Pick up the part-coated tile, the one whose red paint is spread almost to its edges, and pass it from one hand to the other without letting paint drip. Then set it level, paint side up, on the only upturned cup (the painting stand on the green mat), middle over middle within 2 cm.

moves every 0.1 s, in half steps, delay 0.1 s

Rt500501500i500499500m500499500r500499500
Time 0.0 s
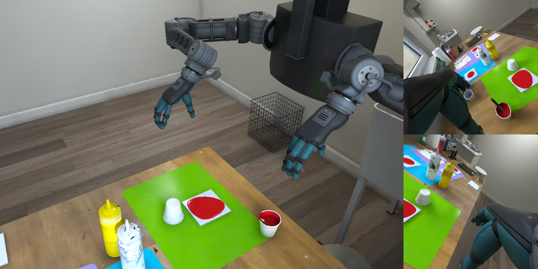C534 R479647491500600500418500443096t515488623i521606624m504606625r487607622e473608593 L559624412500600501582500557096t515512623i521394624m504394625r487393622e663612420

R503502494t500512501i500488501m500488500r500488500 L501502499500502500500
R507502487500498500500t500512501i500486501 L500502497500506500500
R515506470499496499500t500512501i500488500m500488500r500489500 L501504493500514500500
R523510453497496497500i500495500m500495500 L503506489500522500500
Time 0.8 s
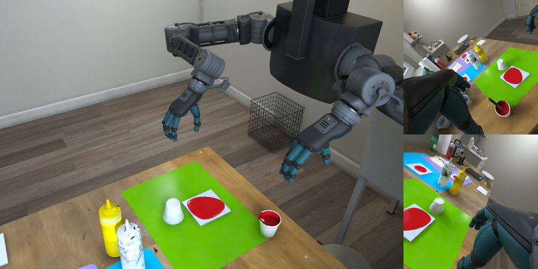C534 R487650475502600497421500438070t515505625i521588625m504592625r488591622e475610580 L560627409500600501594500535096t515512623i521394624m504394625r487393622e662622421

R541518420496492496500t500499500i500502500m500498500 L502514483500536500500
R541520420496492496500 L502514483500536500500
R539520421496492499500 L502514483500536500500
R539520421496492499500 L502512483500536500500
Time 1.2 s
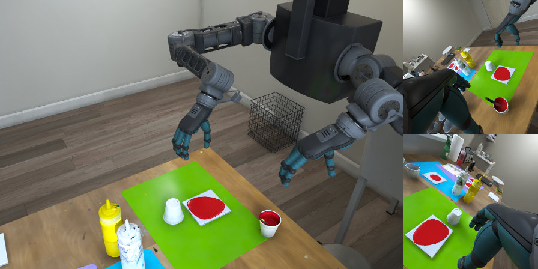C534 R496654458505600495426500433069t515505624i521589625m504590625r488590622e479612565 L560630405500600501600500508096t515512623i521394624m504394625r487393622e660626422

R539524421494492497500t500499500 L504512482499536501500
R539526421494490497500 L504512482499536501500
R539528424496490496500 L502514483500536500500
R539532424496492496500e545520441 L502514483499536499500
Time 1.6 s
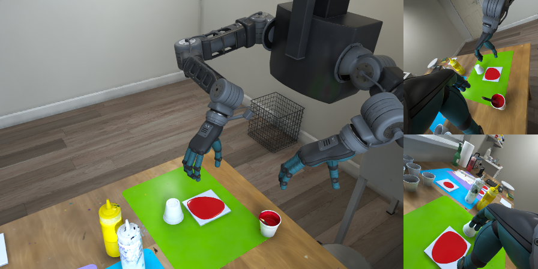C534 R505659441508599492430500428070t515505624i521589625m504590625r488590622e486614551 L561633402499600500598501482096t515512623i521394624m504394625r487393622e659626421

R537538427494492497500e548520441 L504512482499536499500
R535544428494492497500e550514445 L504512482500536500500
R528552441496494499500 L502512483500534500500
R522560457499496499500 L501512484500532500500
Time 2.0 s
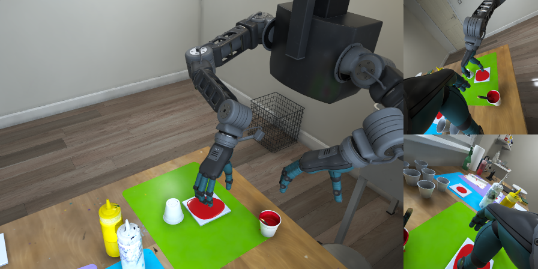C534 R513668425511599490434500424070t515505624i521589625m504590625r488590622e497618539 L562635398500600500590500456096t515512623i521394624m504394625r487393622e655625419

R514560474499498499500 L501510487500528500500
R505552489 L501508490500522500500
R499540499 L501506493500516500500
R499526501 L501504496500510500500
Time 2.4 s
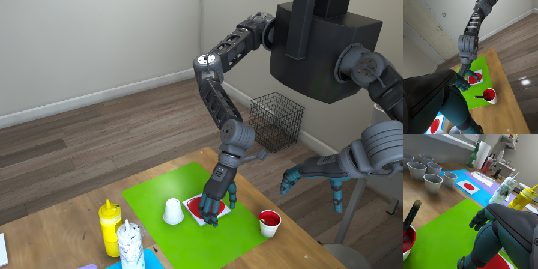C534 R515680420512599490435500424070t515505624i521589625m504590625r488590622e504622533 L562637395500600500580500440096t515512623i521394624m504394625r487393622e649627417

R500514500 L500502497
hold
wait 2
R499502501
R499506501
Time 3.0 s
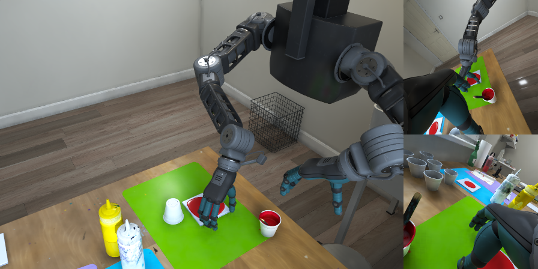C534 R515682421512599490435500424070t515505624i521589625m504590625r488590622e504624533 L562638395500600500578500437096t515512623i521394624m504394625r487393622e647628417

R500512503500498500500
R501512501
R500512500
R500512500
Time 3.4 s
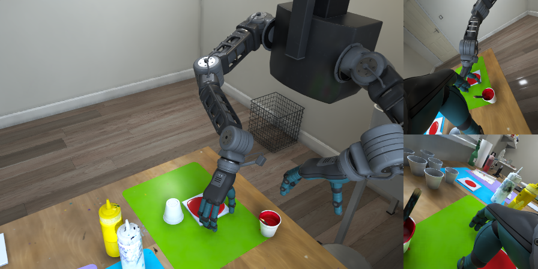C534 R515684421512599490436499423070t515505624i521589625m504590625r488590622e504625534 L562638395500600500578500437096t515512623i521394624m504394625r487393622e647628417

R500512500
R500512500
R500512500
R500500500
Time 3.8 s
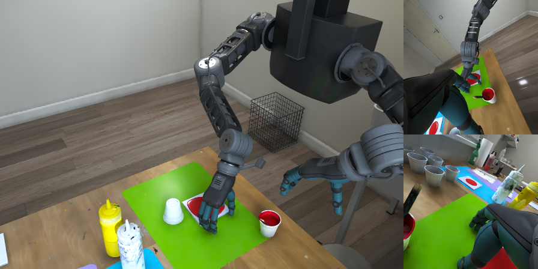C534 R515686421512599489436499423070t515505624i521589625m504589625r488590622e505626534 L562638395500600500578500437096t515512623i521394624m504394625r487393622e647628417

R501498501
Rm500501501
hold
hold
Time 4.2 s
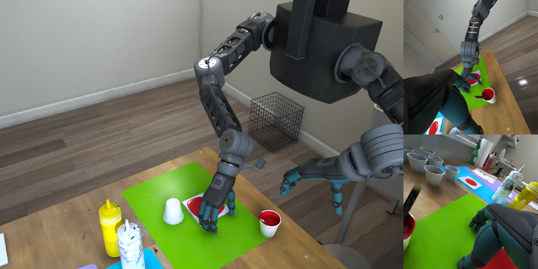C534 R515686421511599489436499423070t515504624i521589625m504589625r488590622e505626534 L562638395500600500578500437096t515512623i521394624m504394625r487393622e647628417

hold
R500500503t500498500i500502500m500503500r500502500 L499500501
R500500506 L499500504
R496500510m500503500 L495500509
R492498514500502500500 L492500512
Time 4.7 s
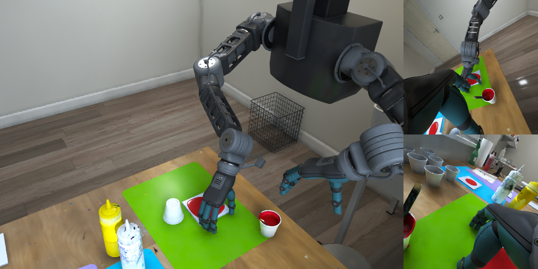C534 R515686421512599490436499423073t515503624i521591625m504592625r488592622e504626534 L562638395500600500578500438096t515512623i521394624m504394625r487393622e647628417

R485498522 L489500517
R478500532m500499500 L486500520
R473502540 L484500526
R469502547 L479500530
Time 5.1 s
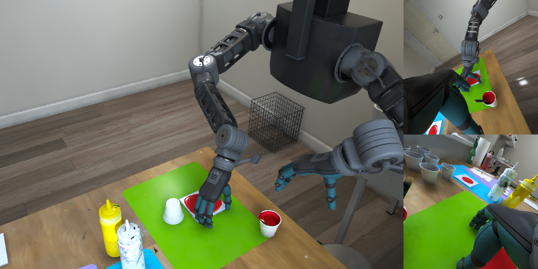C534 R511686427511599489435499424074t515503625i521591625m504592625r488592622e500626538 L559638399500600500578500438096t515512623i521394624m504394625r487393622e647628417

R467502552 L478500534
R466502553 L475500537
R466502553500502500500 L471500542
R466502553 L470502546
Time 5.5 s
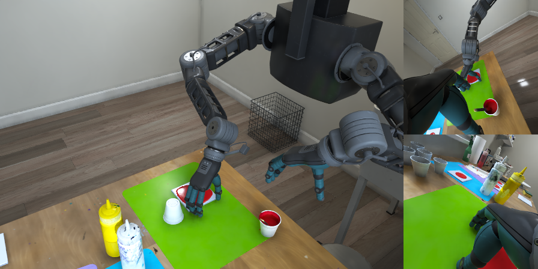C534 R504686437511599489435499424074t516503625i521591625m504592625r488592622e491625548 L554638406500600500578500437096t515512623i521394624m504394625r487393622e645630417

R466502553 L467502549
R467502555 L466500550
R466500553t499499500 L466500550
R467500552r499499500e477504556 L467500552
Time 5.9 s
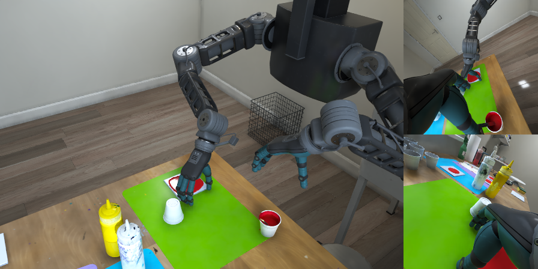C534 R497686448511599489435498424074t516503625i521591625m504592625r488592622e484625559 L547638417500600500578500437096t515512623i521394624m504394625r487393622e640632417

R467502552501502499500e480504556 L467500552
R469502553 L467500552
R469502553 L464502552
R469502553t499500500 L464500552
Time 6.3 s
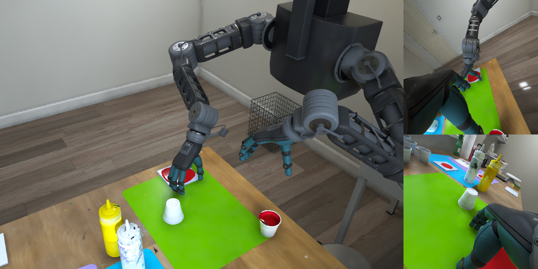C534 R490686459511599489434499425075t515502625i521591625m504592625r488592621e480625570 L540638428500600500578500437096t515512623i521394624m504394625r487393622e634635417

R467502552 L466500550
R470502549t500501500 L467500552
R474502542 L469502547
R480502533 L471500545
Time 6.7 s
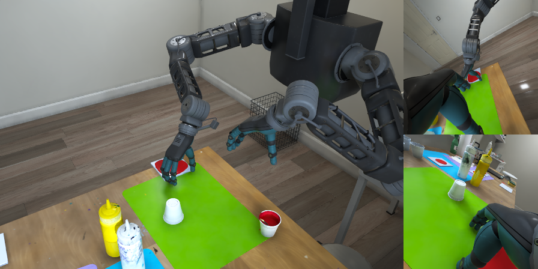C534 R484686470511599489434499425074t515502625i521591625m504592625r488592621e477624582 L533638439500600500578500437096t515512623i521394624m504394625r487393622e626637418

R486502523t499500500 L477500536
R492502514 L482500527
R495502509 L488500519
R497502506 L492500512
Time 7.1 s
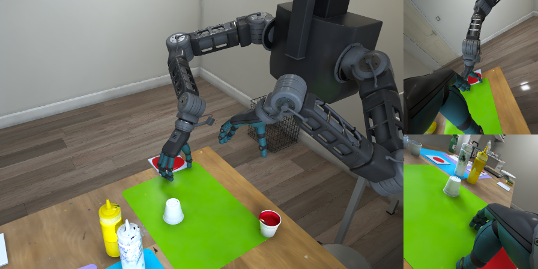C534 R481686474511599489434499425074t516502625i521591625m504592625r488592621e476623587 L528638445500600500578500437096t515512623i521394624m504394625r487393622e619639419

R499502504t498500499r499499500
L499500501
hold
hold
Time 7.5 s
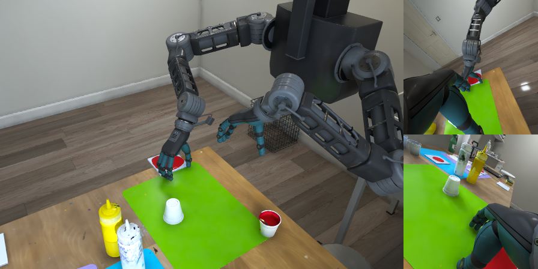C534 R481686475511599489434499425074t515503624i521591625m504592625r487592621e476623588 L527638446500600500578500437096t515512623i521394624m504394625r487393622e618639419

R500490500t499495500i500505500m500505500r499504501
R499478501500502500500t499484499i500512500m500516500r499514500
R489466514501510501500t500485499r500514500
R478464532503518503500t501492499i500508499m500508500
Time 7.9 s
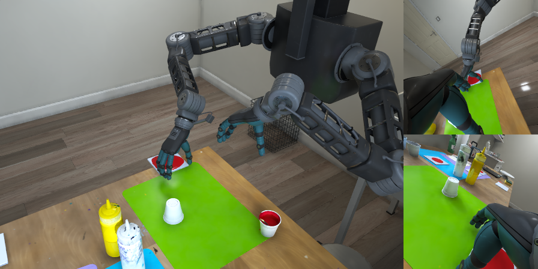C534 R480683475511599489433499426096t514491624i521601626m504603626r486602622e476622588 L527638447500600500578500437096t515512623i521394624m504394625r487393622e618639419

R464478552506526503500r501503500
R456498566507530504500
R458510567509530505500
R463516559507528504500
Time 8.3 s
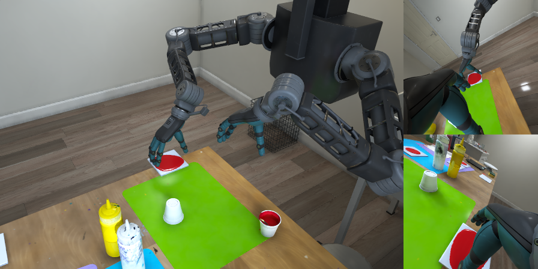C534 R472680487506599492420500440096t515487623i521606624m504607626r487607622e475619595 L527638447500600500578500437096t515512623i521394624m504394625r487393622e618639419

R475516537506518503500
R486516520504510501500
R495510509
hold
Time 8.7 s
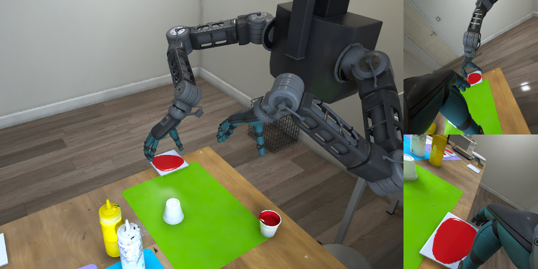C534 R468683494504600495413500450096t515487623i521606624m504607626r487607622e475620599 L527638447500600500578500437096t515512623i521394624m504394625r487393622e618639419

hold
hold
Rt500499500i500502500
Rt500494497i500508496m500504497r500501499
Rt500486493i500514492m500512493r500508495
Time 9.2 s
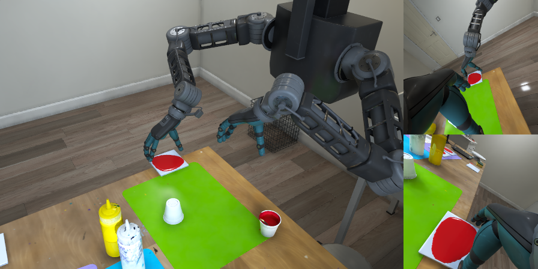C534 R467684494503600495413500450096t515487623i521608623m504607626r487607622e475620600 L527638447500600500578500437096t515512623i521394624m504394625r487393622e618639419

Rt502481487i500519486m500518488r500513492
Rt500483487i500518486m500517487r500520486
Rt502490491m500512490r500514489
Rt499496495i500505494r500509492
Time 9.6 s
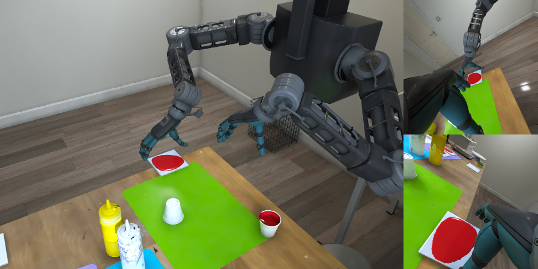C534 R467683494503600495413500450096t516466609i521627610m504626612r487625610e475620599 L527638447500600500578500437096t515512623i521394624m504394625r487393622e618639419

Rt498499498i500502498r500504496
Rt499500499
Lt500501500i500498500
Lt500507497i500492496m500495498r500498499
Lt498514492i500483490m500489493r500491495
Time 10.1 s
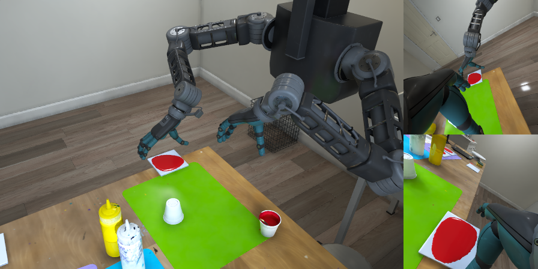C534 R467683494503600495413500450096t515464606i521630607m504630609r487631604e475620599 L527638447500600500578500437096t515512623i521394624m504394625r487393622e618639419

Lt500519488i500479485m500481487r500488492
Lt500517488i500483487m500482486r500481486
Lt501510491i500491491
Li500496495m500494495r500490492
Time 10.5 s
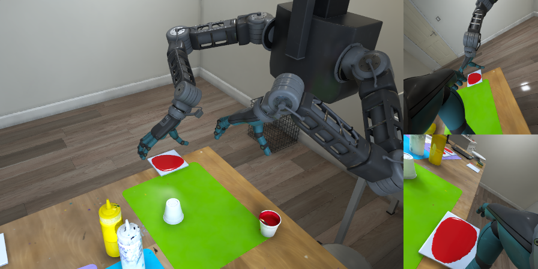C534 R467683494503600495413500450096t515464606i521630607m504630609r487631604e475620599 L527638447500600500578500437096t515532612i521375612m504375613r487379613e618639419

Lt500502497
hold
R499502499t500507508i500494505m500494505r500490509
R500508497t500510509
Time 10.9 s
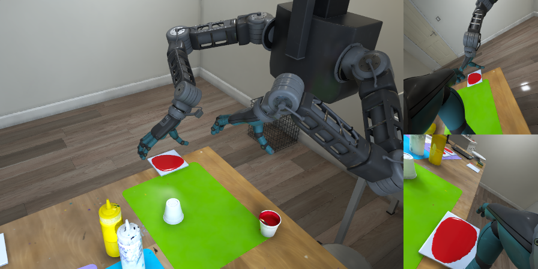C534 R467683494503600495413500450096t515464606i521630607m504630609r487631604e475620599 L527638447500600500578500437096t515537606i521371607m504370608r487369605e618639419

R500516497i500494505m500494505r500494504
R500522497500498500500t500501501i500495504m500495504r500497502
R500524497t500499499i500496503m500496503
R501522499t500499499r500499501
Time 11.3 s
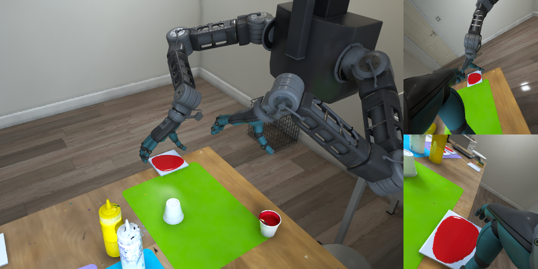C534 R467686494503600495414500450096t515473615i521623613m504623615r487622612e475621599 L527638447500600500578500437096t515537606i521371607m504369608r487369605e618639419

R500518500t500501501
R499512499499500501500t500501500i500497501m500498500
R499506499i500499500m500499500
Rt500502500i500498501
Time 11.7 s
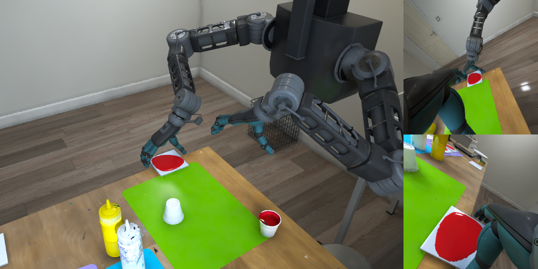C534 R467690494503600495414500449096t515473615i521619615m504620616r487621613e476623598 L527638447500600500578500437096t515537606i521371607m504369608r487369605e618639419

Rt500500501i500501500m500501500
Rt501500500
hold
R500500500500498500500t500508505i500489507m500489507r500488508
Rt500512508m500489508
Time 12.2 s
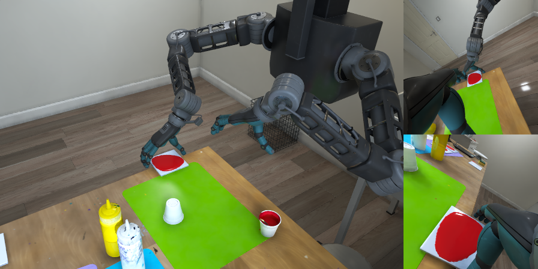C534 R467691493503600494414500449096t515474615i521619615m504620616r487621613e476623598 L527638447500600500578500437096t515537606i521371607m504369608r487369605e618639419

Ri500488507m500488507r500487506
R500498500501500499500i500489504m500488503r500488502
Rt500507503i500498501m500499500r501500500
Rt500518505i500495501m500500499r500498501
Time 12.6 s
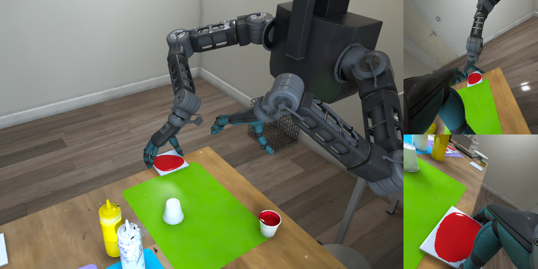C534 R467690493503600495414500449096t515483621i521608623m504605625r487606621e476623598 L527638447500600500578500437096t515537606i521371607m504369608r487369605e618639419

Rt500528506i500492502m500499500
Rt500528505i500487503m500494501r500498501
R500498500t500526505m500493501
Rt500524504i500486504r500496501
Rr500495501
